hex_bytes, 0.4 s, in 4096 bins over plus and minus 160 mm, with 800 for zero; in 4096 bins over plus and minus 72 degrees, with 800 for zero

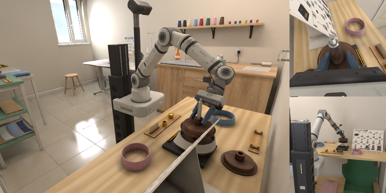R 215 333 582, -57 71 -41, -59 -1 81, 45. Base. Camera 500, -1 36 93, 100 3 0

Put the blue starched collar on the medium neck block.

7867FA5718097FD808964800800800
